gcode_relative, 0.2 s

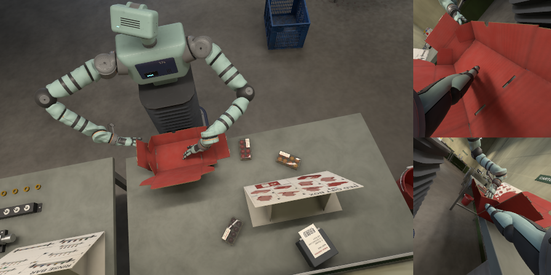R 348 -221 810, 2 30 -95, 44 85 27, 23, tips 46 87 63, 22 118 84, 3 128 87. L 462 118 806, 0 16 -99, -4 99 16, 25, tips 47 -87 62, 23 -120 81, 4 -129 86. Base. Camera 1011 179 2096, -44 -1 -90, 17 98 -9

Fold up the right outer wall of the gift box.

T1 G91 G1 X3.3 Y17.7 Z12.0 A-0.5 B4.9 C2.7 S25.1
T1 M100 (middle) 1.1 0.8 -0.4
T2 G91 G1 X0.0 Y0.0 Z0.0 A0.0 B0.0 C0.0 S9.7
